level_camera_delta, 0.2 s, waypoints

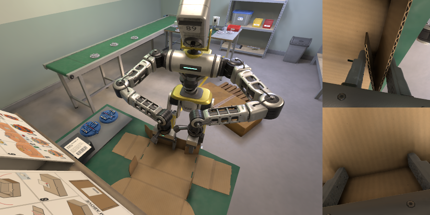R 0 716 510, 0 100 -1, -93 0 37, 95. L 138 685 466, 0 100 -2, 37 2 93, 30. Base. Camera 730, -2 66 75, 100 3 0

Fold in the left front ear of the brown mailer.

R500513501501500500501 L503501490501500500512 B500500500
